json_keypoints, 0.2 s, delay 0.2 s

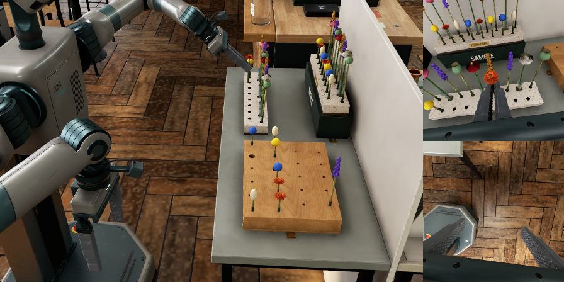R 378 -423 187, 0 0 -100, 0 -100 0, 128. L 591 437 182, 74 7 -67, 9 -100 0, 6. Base. Camera 715 -1048 926, -14 80 -58, 99 16 -1
{"right": {"points": [377.7, -422.8, 307.2, 377.8, -348.6, 187.3, 377.5, -496.6, 187.1]}, "left": {"points": [502.1, 428.3, 262.4, 591.9, 423.8, 181.9, 589.4, 449.4, 181.9]}, "base": [0.0, 0.0, 0.000]}

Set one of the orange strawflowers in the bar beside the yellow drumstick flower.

{"right": {"points": [377.7, -422.4, 307.2, 377.8, -348.4, 187.2, 377.5, -496.4, 187.2]}, "left": {"points": [492.8, 561.4, 227.0, 583.0, 556.7, 146.8, 580.4, 583.7, 146.8]}}
